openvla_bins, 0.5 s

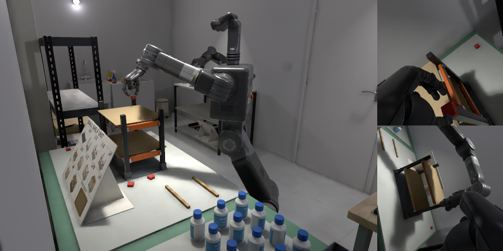R 36 -335 1692, -53 84 12, -24 -1 -97, 96, tips 15 -12 123, 23 106 124, 7 106 125, -10 40 66, -21 39 59. L -320 -182 1437, 1 95 30, 84 -17 52, 32, tips 15 -23 125, 24 -71 126, 6 -70 126, -10 -39 64, -21 -39 59. Base. Camera 598, 0 -95 -30

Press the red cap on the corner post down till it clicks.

128 128 128 128 128 128 255 128 128 128 128 128 128 128 128 128 128 128 128 128 128 128 118 136 123 128 128 128 86 128 128 128 128 128 128 128 128 128 128 127 129 128 128 128 128 128 128
